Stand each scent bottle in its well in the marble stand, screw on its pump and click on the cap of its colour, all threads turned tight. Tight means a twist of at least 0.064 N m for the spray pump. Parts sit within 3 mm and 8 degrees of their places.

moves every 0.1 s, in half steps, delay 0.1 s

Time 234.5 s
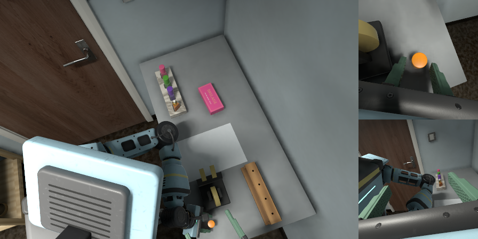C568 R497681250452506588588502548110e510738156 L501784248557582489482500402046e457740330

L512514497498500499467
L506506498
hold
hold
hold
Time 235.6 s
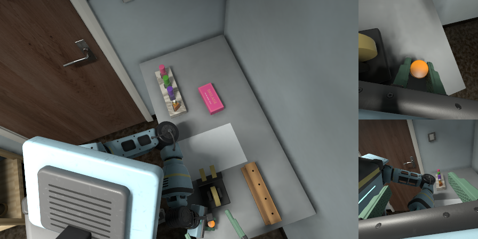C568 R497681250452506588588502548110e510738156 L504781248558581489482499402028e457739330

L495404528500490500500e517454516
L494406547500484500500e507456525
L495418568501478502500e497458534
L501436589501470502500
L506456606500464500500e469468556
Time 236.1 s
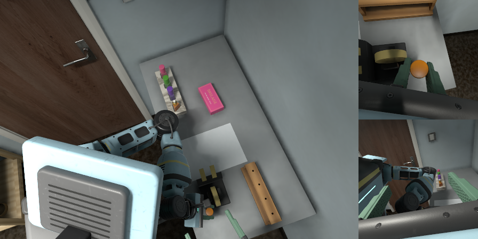C568 R497681250452506588588502548110e510738156 L502757261558581497497499400028e460727336

L511470619502460499500e462452566
L511480627502458499500e452454569
L506488629500460500500e441472565
L499494629500462500500
L489498629500462500500
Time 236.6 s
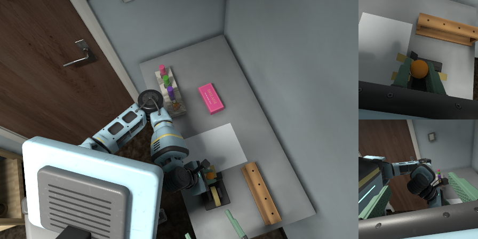C568 R497681250452506588588502548110e509738156 L504750295555581519533499406028e447717354

L481502629502464501500
L474506627502464501500e417486547
L465510623500464500500e414484542
L456512622500464500500e410484536
L449514617500464500500e409486531
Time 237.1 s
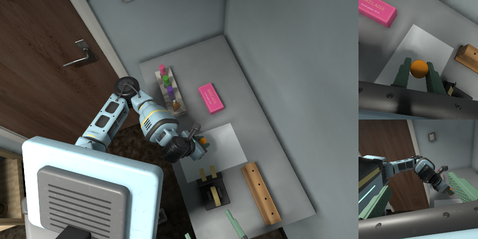C568 R497681250452506588588502548110e509738156 L498751327546581535561499421028e425714368

L442512615502462499500e409482524
L434514611502462499500
L427514605500460500500
L423516599501460502500
L430514595501462502500
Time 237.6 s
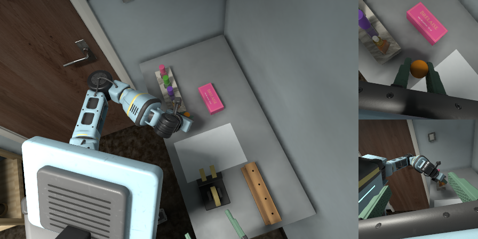C568 R497681250452506588588502548110e509738156 L479756361529581550587499451028e400709374

L437512589500462500500
L452512575500468500500
L467508561500476500500
L480506543500484500500
L490502525502492499500
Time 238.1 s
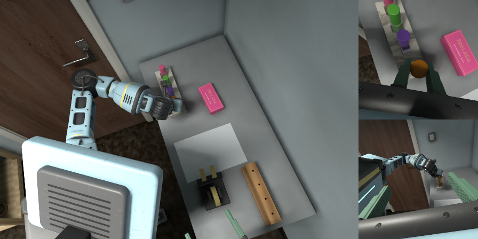C568 R497681250452506588588502548110e509738156 L466758381514582556597499477028e385704374

L495500514502496499500
L499500504
hold
hold
L501508498
L501514498
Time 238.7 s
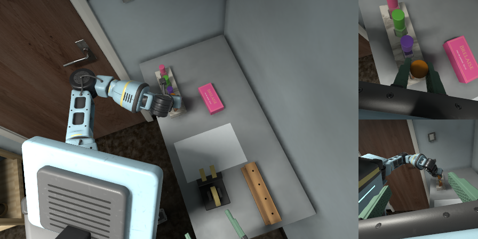C568 R497681250452506588588502548110e509738156 L464759385512581557598499481028e384704374

L501520498
L500524500498500499500
L500522500
L500518500500500500500
L499518498
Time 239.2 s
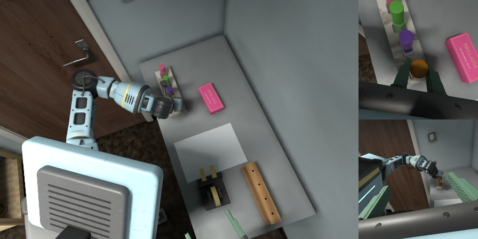C568 R497681250452506588588502548110e509738156 L465764384512582556598498481028e385705374

L500516500
L500508500
hold
hold
hold
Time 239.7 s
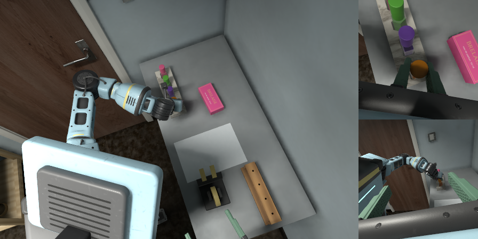C568 R497681250452506588588502548110e509738156 L465767384512581557598499481028e385706374

L500504500
L500508500500500500510
hold
hold
hold
hold
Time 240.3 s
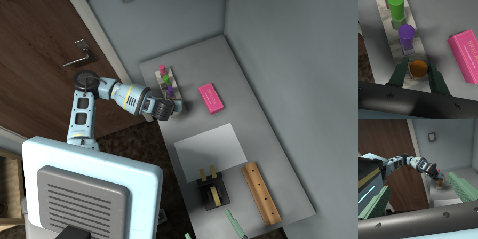C568 R497681250452506588588502548110e509738156 L465768384512581557598499481038e386707374

hold
L500490500
L500476500
L500460500498500501500
L500452500494500502485
L500462500481500505500
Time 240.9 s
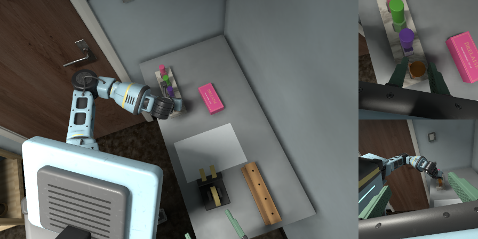C568 R497681250452506588588502548110e509738156 L465765384512582557598499481038e385705374

L500482500465498509480
L499500498455498510500
L499510496455500510500
L499512496467500507500
L501510498482500503492
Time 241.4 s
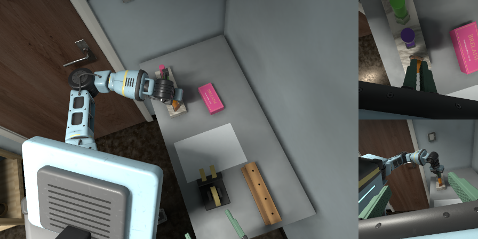C568 R497681250452506588588502548110e509738156 L464759384505596528598500482008e384703374

L500506500492500502500
hold
hold
hold
L500502500
L500506500
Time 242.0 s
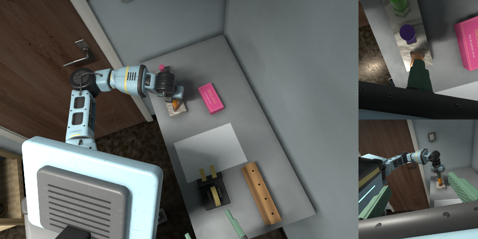C568 R497681250452506588588502548110e509738156 L465760383504598519598500482000e385703374

L500510500
L500510500
L500508500
L500508500
L500512500
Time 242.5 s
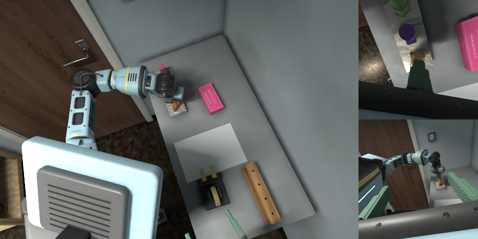C568 R497681250452506588588502548110e509738156 L465762383504598519598500482000e385704374

L500516500
L498518501
L498522501
L498526501
L498530501
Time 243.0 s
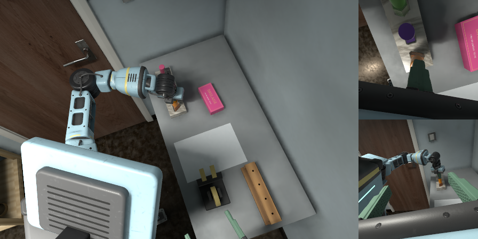C568 R496681250452506588588502548110e509738156 L465762383504598520598499482000e385704374

L498532501
L498536499
L498540501
L498544501
L501504504498500501500
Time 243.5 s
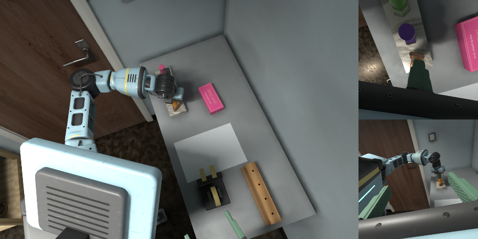C568 R496681249452506588588502548110e509738156 L465762383505598520598499482000e385704374

R504502507 L501504502499500502500
hold
hold
hold
R501500502
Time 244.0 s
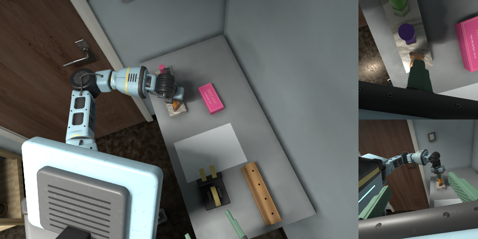C568 R497681250452506588588502548110e509738156 L465762383504598520598500482000e385704374

L498502499
L497494497
L494478493498500501517
L488456485
L478440473500500500540
L468426457500500500534
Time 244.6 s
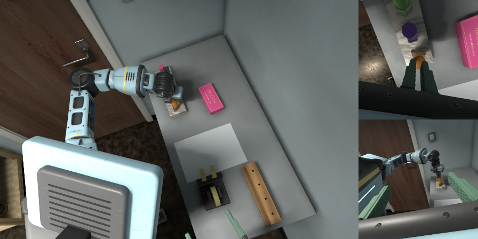C568 R497681250452506588588502548110e509738156 L463757382504598519598499482017e384702374

L462420450501500502540
L465428454501498502533
L471444460500498500521
L478464473
L488478485
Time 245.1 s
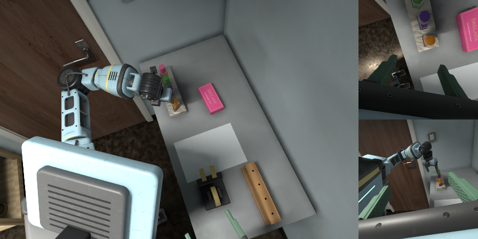C568 R497681250452506588588502548110e509738156 L454738370504598520598500482080e377697373

L494492493
hold
hold
hold
L502500499
hold
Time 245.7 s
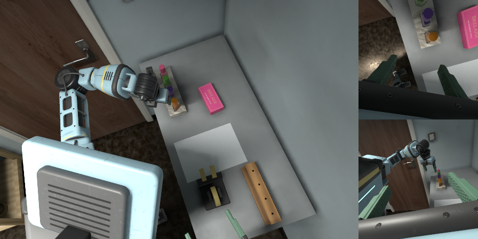C568 R497681250452506588588502548110e509738156 L452735367504598520598500483080e376696372

L500500500
hold
hold
hold
hold
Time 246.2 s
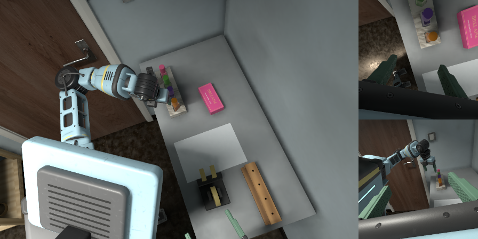C568 R497681250452506588588502548110e509738156 L452735367504598520598500482080e376696373

hold
hold
hold
hold
hold
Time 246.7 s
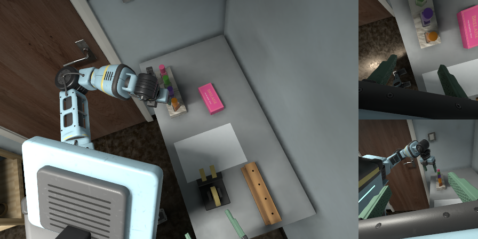C568 R497681250452506588588502548110e509738156 L452735367504598520598500482080e376696373

done
